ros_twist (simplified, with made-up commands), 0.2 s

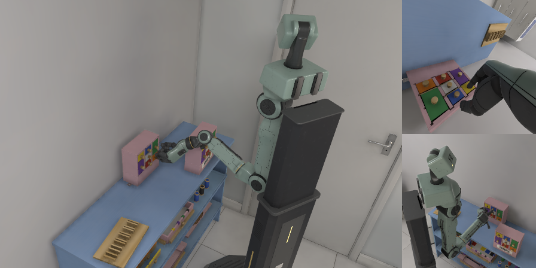R 511 297 214, 88 42 -22, -47 73 -50, 24, tips 20 26 148, 19 86 150, 8 52 89, -13 49 80. Base. Camera -850 931 1375, 69 -44 -57, -49 -87 8

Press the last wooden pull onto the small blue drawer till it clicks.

twist: {linear: {x: -0.094, y: -0.060, z: 0.120}, angular: {x: 0.00, y: 0.00, z: 0.00}}
gripper: {position: 0.024}
thumb: {thumb_x: 0.000, thumb_y: 0.000, thumb_z: 0.000}
index: {index_x: 0.000, index_y: 0.000, index_z: 0.000}
middle: {middle_x: 0.000, middle_y: 0.000, middle_z: 0.000}
ring: {ring_x: 0.000, ring_y: 0.000, ring_z: 0.000}
cmd_vel: {linear: {x: 0.000, y: 0.000}, angular: {z: 0.00}}
